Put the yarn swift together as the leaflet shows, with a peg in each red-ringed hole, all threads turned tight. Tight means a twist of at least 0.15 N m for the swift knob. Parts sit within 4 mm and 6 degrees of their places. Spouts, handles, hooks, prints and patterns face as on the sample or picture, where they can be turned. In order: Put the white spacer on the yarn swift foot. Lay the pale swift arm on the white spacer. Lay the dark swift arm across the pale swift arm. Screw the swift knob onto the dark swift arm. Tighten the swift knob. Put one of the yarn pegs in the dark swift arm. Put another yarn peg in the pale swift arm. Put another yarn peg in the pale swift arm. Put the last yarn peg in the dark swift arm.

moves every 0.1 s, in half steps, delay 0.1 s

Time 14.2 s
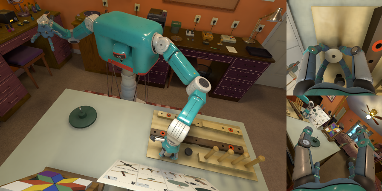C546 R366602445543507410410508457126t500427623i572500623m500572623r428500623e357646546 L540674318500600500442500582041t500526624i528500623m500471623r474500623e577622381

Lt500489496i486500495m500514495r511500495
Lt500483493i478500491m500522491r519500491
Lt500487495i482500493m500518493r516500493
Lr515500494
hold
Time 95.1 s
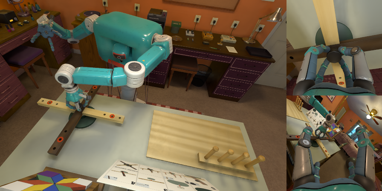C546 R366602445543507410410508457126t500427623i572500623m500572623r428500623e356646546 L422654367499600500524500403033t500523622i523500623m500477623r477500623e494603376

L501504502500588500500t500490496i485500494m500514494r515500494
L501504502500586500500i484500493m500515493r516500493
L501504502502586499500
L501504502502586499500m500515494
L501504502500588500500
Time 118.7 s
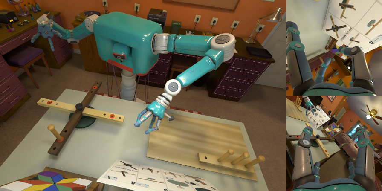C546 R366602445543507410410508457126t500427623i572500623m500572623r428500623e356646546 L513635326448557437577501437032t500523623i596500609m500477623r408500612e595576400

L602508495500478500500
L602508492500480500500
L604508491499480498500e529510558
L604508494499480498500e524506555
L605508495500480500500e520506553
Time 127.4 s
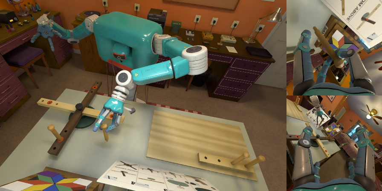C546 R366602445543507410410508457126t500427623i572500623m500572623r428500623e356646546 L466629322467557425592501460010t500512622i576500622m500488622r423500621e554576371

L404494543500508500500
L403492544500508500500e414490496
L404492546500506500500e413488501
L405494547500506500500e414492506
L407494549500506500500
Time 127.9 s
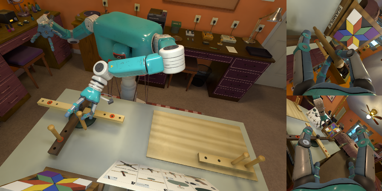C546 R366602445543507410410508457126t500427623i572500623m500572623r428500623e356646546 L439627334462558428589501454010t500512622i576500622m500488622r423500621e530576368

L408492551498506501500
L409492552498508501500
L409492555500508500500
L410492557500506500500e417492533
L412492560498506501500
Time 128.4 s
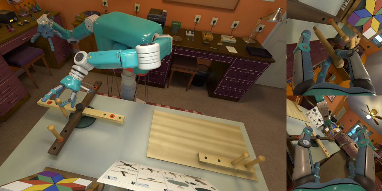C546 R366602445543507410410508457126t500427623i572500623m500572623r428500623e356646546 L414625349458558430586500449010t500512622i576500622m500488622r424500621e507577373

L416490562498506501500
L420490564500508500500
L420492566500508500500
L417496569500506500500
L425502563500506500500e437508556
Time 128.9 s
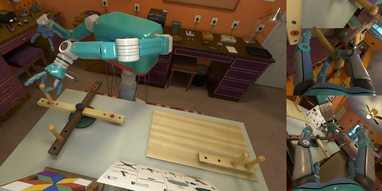C546 R366602445543507410410508457126t500427623i572500623m500572623r428500623e356646546 L388622368453558433582500443010t500512622i576500622m500488622r424500621e482579388

L442520549498506501500e450514546
L463534534e464520532
L484536515
L498528504
L503516500
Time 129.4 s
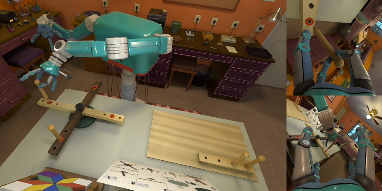C546 R366602445543507410410508457126t500427623i572500623m500572623r428500623e356646546 L379629376452557434581500441010t500512622i576500622m500488622r424500621e474584395

hold
hold
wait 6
L498500501
hold
L500500503
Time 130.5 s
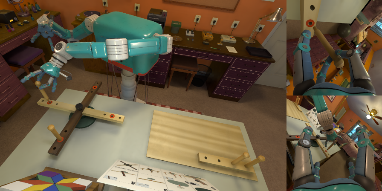C546 R366602445543507410410508457126t500427623i572500623m500572623r428500623e356646546 L379629376451557434581500441010t500512622i576500622m500488622r424500621e473584395

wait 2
L502508503
L502514506
L502516506
L501514504
L502510503502500499500
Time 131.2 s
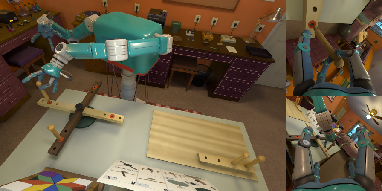C546 R366602445543507410410508457126t500427623i572500623m500572623r428500623e356646546 L379632377451557434581500441010t500512622i576500622m500488622r424500621e473586395

hold
hold
hold
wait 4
Le502514493
Le503524490
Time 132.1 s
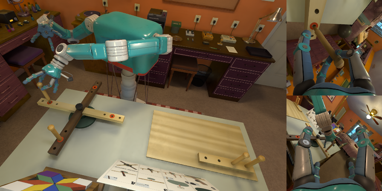C546 R366602445543507410410508457126t500427623i572500623m500572623r428500623e356646546 L379633377452558434581500441010t500512622i576500622m500488622r424500621e473587395

L500504500e503524490
L500506500498500501500e501522494
L499508498
L499508498
L499506498
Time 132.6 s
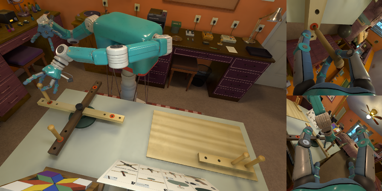C546 R366602445543507410410508457126t500427623i572500623m500572623r428500623e356647546 L379634376452557434581501441010t500512622i576500622m500488622r424500621e474592393

L497508500
L496510501
L496510501499500498500
L495512504498500494500
L494516505498500491500
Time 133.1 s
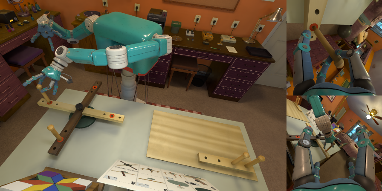C546 R366602445543507410410508457126t500427623i572500623m500572623r428500623e356647546 L378636376453558434581498441010t500512622i576500622m500488622r424500621e472594395

L492518503
L497518502500500497500
L501512502
L503508500
hold
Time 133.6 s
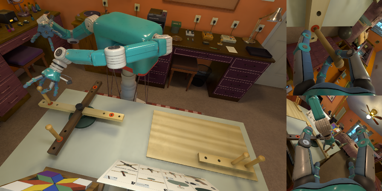C546 R366602445543507410410508457126t500427623i572500623m500572623r428500623e356647546 L377639376455559433581496441010t500512622i576500622m500488622r424500621e471596397

L500504500
hold
hold
L501508502
L501514502
L501516502
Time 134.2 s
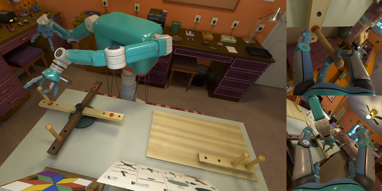C546 R366602445543507410410508457126t500427623i572500623m500572623r428500623e356647546 L377640376455559433581496441010t500512622i576500622m500488622r424500621e471596397

L502514499
L502512499
L501510502
L501508502
hold
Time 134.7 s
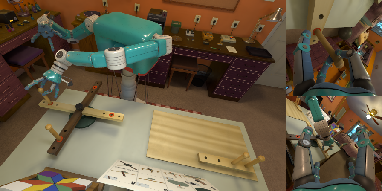C546 R366602445543507410410508457126t500427623i572500623m500572623r428500623e356647546 L377642376454559433581496441010t500512622i576500622m500488622r424500621e471597397

hold
L504500499500500503500t500483489m500526482r501500501
L507494500500500507500t500494497m500510495r501500500
L507490500502500509500t500501500m500499500r500500499
L506486498502500506500t500502500m500498500r499500500
Lt500503500m500497500r499500500
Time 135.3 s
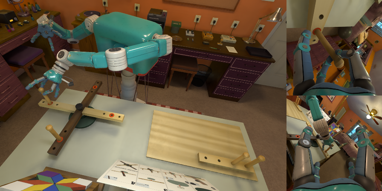C546 R366602445543507410410508457126t500427623i572500623m500572623r428500623e356647546 L378640376452557434581500441014t500513622i576500622m500486623r425500621e473596394

L504496502t500504500m500497500
L509492511t500510500i510500495m500491500r491500495
L517482519t500505501i513500493m500495500r488500493
L536476528t500504501m500494500r489500493
L554472521500498500500i507500495m500497500r489500493
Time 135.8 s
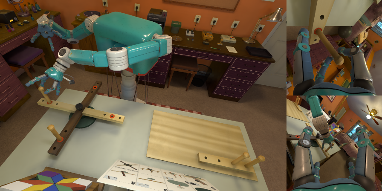C546 R366602445543507410410508457126t500427623i572500623m500572623r428500623e356647546 L380637378451557434581500441028t500521623i583500618m500480623r417500618e474594393

L570470489500494500500t500501500i505500496r492500494
L578474453500490500500r493500495e561466451
L578480430502490499500i504500497e568470450
L576482424502490499500e569478455
L574486426502490499500r499500499e574482458
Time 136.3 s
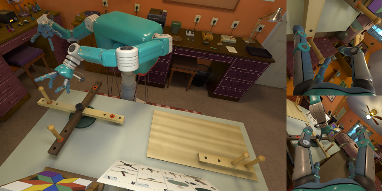C546 R366601445543507410410508457126t500427623i572500623m500572623r428500623e356646546 L399630371455557431584501446032t500522623i589500614m500477623r404500609e488587381

L575484427500488500500i503500497
L580488431500488500500i503500497
L584490436502488499500i503500497
L587492439502490499500
L590494443500490500500e584486481
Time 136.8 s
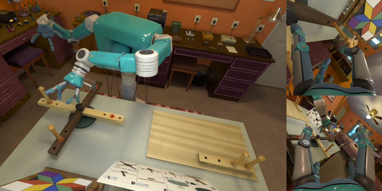C546 R366602445543507410410508457126t500427623i572500623m500572623r428500623e356646546 L420626351463558428589501455032t500523623i591500613m500477623r405500610e508584371

L591496448500490500500e581482488
L592498449502488499500
L595500453502488499500
L598500453500490500500
L597500456500490500500
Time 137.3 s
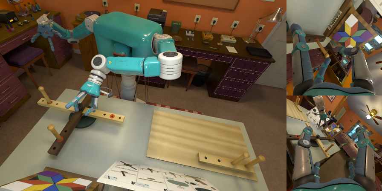C546 R366602445543507410410508457126t500427623i572500623m500572623r428500623e356646546 L445624336471559425593500464032t500523623i591500613m500477623r405500610e532582367

L598502460502490499500
L598502463502490499500e585488518
L600502463500488500500e581486524
L600500466500488500500
L601502468502490499500
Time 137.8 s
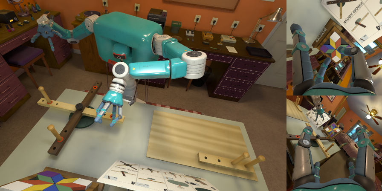C546 R366602445543507410410508457126t500427623i572500623m500572623r428500623e356647546 L475624324479559422597501474032t500523623i591500613m500477623r405500610e559580371

L605502470502490499500
L603502474500490500500
L603502477500490500500
L604502478503488500500
L604502481503488500500
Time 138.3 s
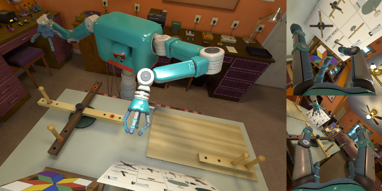C546 R366602445543507410410508457126t500427623i572500623m500572623r428500623e356647546 L504625316487560421599500483032t500523623i591500613m500477623r405500610e579580382

L605502483500490500500
L607502486500490500500
L609502487500490500500
L607502491500490500500
L605504493502488499500
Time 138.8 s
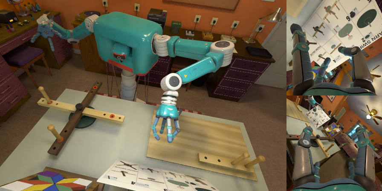C546 R366602445543507410410508457126t500427623i572500623m500572623r428500623e356647546 L530625311493561421600501492032t500523623i591500613m500477623r405500610e591579394

L608508496502488499500
L609510497500490500500
L607512501500490500500
L605514503502488499500
L605518505502488499500
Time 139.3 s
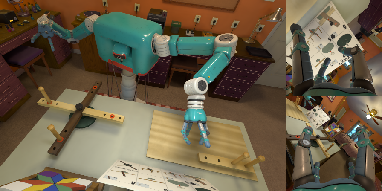C546 R366602445543507410410508457126t500427623i572500623m500572623r428500623e356647546 L559626310501562421600500502032t500523623i591500613m500477623r405500610e600576408

L603522509500490500500e518500539
L602526515501490502500
L602532518501488502500
L598538523502488499500
L597540524502490499500
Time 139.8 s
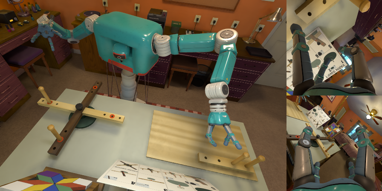C546 R366602445543507410410508457126t500427623i572500623m500572623r428500623e356646546 L591633313511563423599501514032t500523623i591500613m500477623r405500610e605575419

L597544524500490500500
L591546521500490500500
L578548506500492500500
L557546489500494500500
L533538480
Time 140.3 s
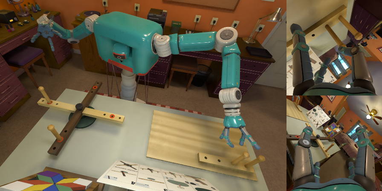C546 R366602445543507410410508457126t500427623i572500623m500572623r428500623e356646546 L615645316517563424598500522032t500523623i591500613m500477623r405500610e604576418

L513526480
L503514488
hold
hold
hold
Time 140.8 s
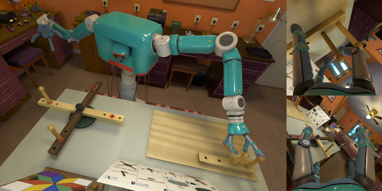C546 R366602445543507410410508457126t500427623i572500623m500572623r428500623e356646546 L618649313518563424597500523032t500523623i591500613m500477623r405500610e603578414

hold
hold
L498504501
L498506501
hold
L498506501
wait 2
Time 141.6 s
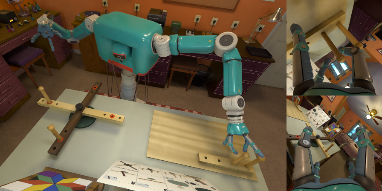C546 R366602445543507410410508457126t500427623i572500623m500572623r428500623e356646546 L617649313518563424597500523032t500523623i591500613m500477623r405500610e603578414

L502504493
L503506485
L504510482
L503514485
L505516486
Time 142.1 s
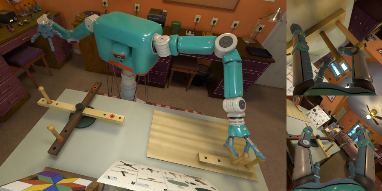C546 R366602445543507410410508457126t500427623i572500623m500572623r428500623e356646546 L618650310518563424597500523032t500523623i591500613m500477623r405500610e602578411

L504516489
L502510493
L500506500
hold
hold
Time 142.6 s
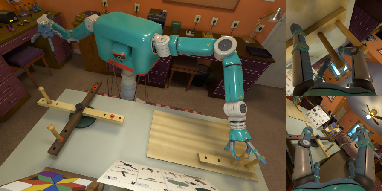C546 R366602445543507410410508457126t500427623i572500623m500572623r428500623e356646546 L619652307518563424597500523032t500523623i591500613m500477623r405500610e601580407

hold
Lt500495500i505500496m500505500
hold
Lt500495500m500505500
Lt500495500m500505500
Lt500495500m500505500
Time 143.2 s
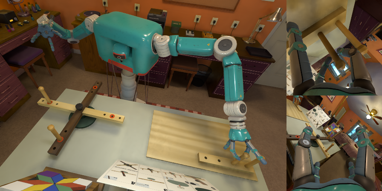C546 R366602445543507410410508457126t500427623i572500623m500572623r428500623e356646546 L619652307518563424597500523022t500517623i595500609m500482623r405500610e601580407

Lt500495500m500505500
Lt500495500m500505500
Lt500499499m500502499
Lt500491494i499500501m500515491r501500500
Lt500482488i497500503m500527481r502500502
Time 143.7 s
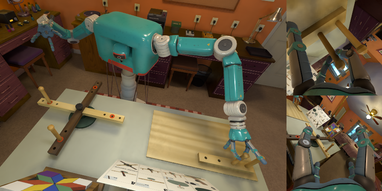C546 R366602445543507410410508457126t500427623i572500623m500572623r428500623e356646546 L619652307518563424597500523014t500513623i596500609m500485624r405500610e601580407

Lt500476483i494500505m500533474r505500504
Lt500477484i493500505r505500504
Li494500504m500531476r505500504
Li495500504r505500504
Li494500504
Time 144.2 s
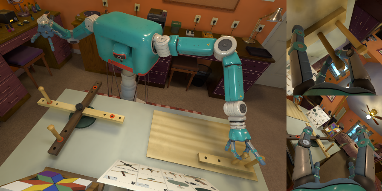C546 R366602445543507410410508457126t500427623i572500623m500572623r428500623e356646546 L619652307518563424597500523010t500511622i588500615m500487622r412500615e601580407

hold
hold
L498488501i496500502
L498472501i496500502
L488454501
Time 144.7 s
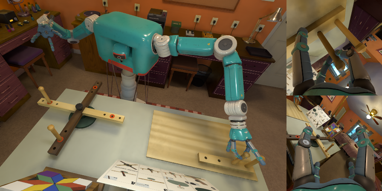C546 R366602445543507410410508457126t500427623i572500623m500572623r428500623e356646546 L619650307518563424597500523010t500511622i582500619m500487622r415500617e601579408

L470446500i496500502
L437460500500504500500
L407478501500506500500
L394488500500506500500i497500501
L391492503500508500500
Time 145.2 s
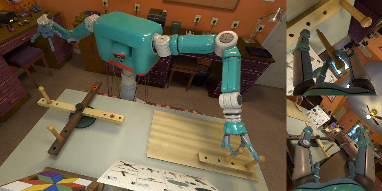C546 R366602445543507410410508457126t500427623i572500623m500572623r428500623e356646546 L603639307515563424598500520010t500511622i577500621m500487622r415500617e603576413

L391494506500508500500
L392496510500508500500
L393494514501506502500
L392492517501506502500
L395492520500508500500
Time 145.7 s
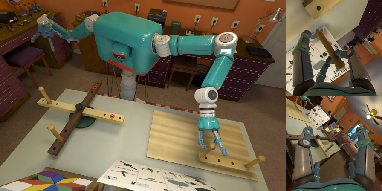C546 R366602445543507410410508457126t500427623i572500623m500572623r428500623e356646546 L570637311510564423599500513010t500511622i575500622m500487622r415500617e601577408

L394494523500508500500
L395492525500508500500
L395492527500508500500
L398492531498506501500
L399492532500506500500e469500456
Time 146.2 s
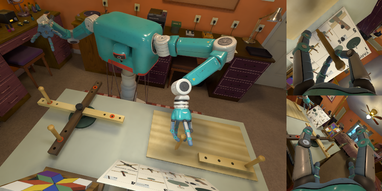C546 R366602445543507410410508457126t500427623i572500623m500572623r428500623e356646546 L541634318505563423600500506010t500511622i575500622m500487622r415500617e595579399

L401490535500508500500e460492455
L401488538500508500500e456494453
L402492543501508502500e454498452
L404494546501506502500
L404490549500506500500
